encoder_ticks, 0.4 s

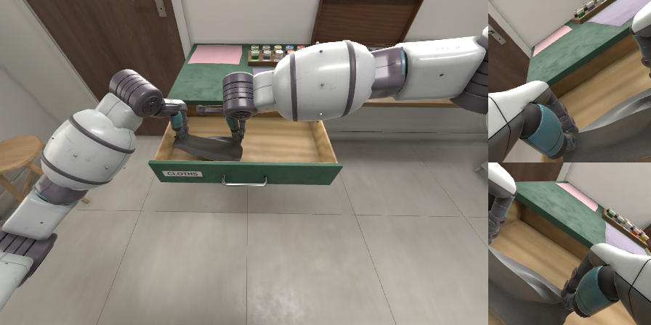R joints 129 28 -106 110 -131 74 -87, 744 37 764, -1 0 -100, 100 0 -1, 0, tips 20 49 154, 30 62 155, 3 60 153. L joints 69 41 -28 116 33 -90 38, 752 238 763, -1 0 -100, -100 0 1, 0, tips 21 -45 153, 31 -62 155, 6 -64 154. Torso joints 281. Base. Camera 253 1 1223, 62 1 -79, 2 -100 0
3516,2361,843,3301,563,2892,1056,0,20,49,154,30,62,155,3,60,153,2836,2512,1728,3365,2426,1019,2475,0,21,-45,153,31,-62,155,6,-64,154,281,0,0,2048

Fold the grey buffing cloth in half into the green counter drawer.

3564,2369,866,3314,621,2912,1033,0,26,89,135,28,37,142,6,50,148,2891,2510,1739,3377,2462,960,2476,0,27,-84,135,28,-37,142,7,-52,147,280,0,0,2048
